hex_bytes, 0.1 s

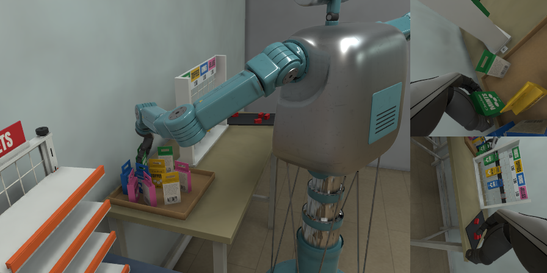R 519 551 1615, -6 85 52, -100 -4 -5, 24, tips 15 20 124, 15 74 126, 6 43 74. L -263 595 1173, -36 92 -16, -4 -19 -98, 56, tips 15 -12 124, 24 -83 125, 7 -83 125. Base. Camera 703, -1 40 91, 100 4 0

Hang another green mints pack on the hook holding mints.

800800800800800800BF48008008008008008008008008007F282F6E18AC83C7B8929800800800800800800800800800800800800
